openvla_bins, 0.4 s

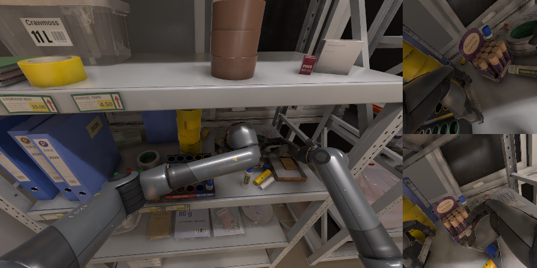R 265 70 646, -85 31 43, 20 -56 80, 35, tips 17 21 124, 26 73 125, 6 73 124, -13 40 67. L 99 99 647, -3 81 59, 31 57 -76, 76, tips 16 1 125, 28 -94 127, 6 -90 125, -14 -43 56. Base. Camera 1535, 0 -81 -58

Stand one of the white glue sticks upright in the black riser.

128 128 128 128 128 128 94 128 128 128 128 128 128 128 128 128 128 128 128 136 164 144 127 119 116 161 129 127 128 128 129 128 128 128 128 128 128 128 128 128 128
